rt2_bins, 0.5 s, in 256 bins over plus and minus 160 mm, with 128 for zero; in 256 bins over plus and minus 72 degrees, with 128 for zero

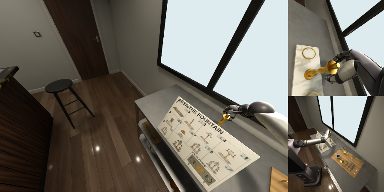R 495 -513 206, 1 0 -100, 94 -35 1, 47, tips 13 9 104, 20 69 105, 5 69 105, -8 34 55. Base. Head 0 41. Camera 135 -3 688, 76 0 -65, 0 -100 0

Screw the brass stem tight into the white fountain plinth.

0 128 128 127 128 128 123 145 128 133 128 128 123 128 128 122 128 128 128 128 128 128 128 128 128
